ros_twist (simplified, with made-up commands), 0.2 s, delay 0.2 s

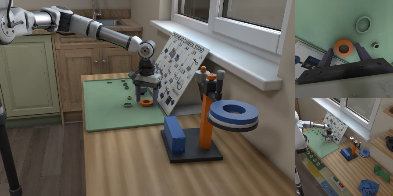R 683 291 25, 0 0 -100, -84 54 0, 70. Base. Camera 630 -788 492, 5 92 -39, 100 -5 1

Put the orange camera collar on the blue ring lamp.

twist: {linear: {x: 0.000, y: 0.000, z: 0.000}, angular: {x: 0.00, y: 0.00, z: 0.00}}
gripper: {position: 0.033}
cmd_vel: {linear: {x: 0.000, y: 0.000}, angular: {z: 0.00}}
